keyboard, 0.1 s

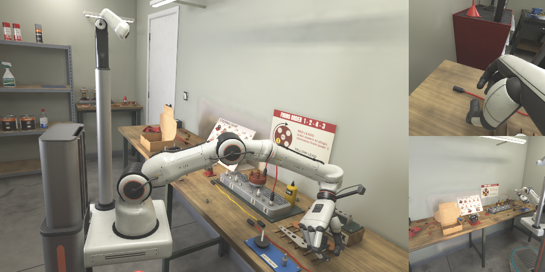R 476 603 735, 26 88 -40, -84 0 -54, 17, tips 24 40 155, 24 94 156, 9 62 106, -14 57 94, -30 55 84. Base. Camera 681, 2 27 96, 100 -8 0

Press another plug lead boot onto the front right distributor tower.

> f6 s7 x1
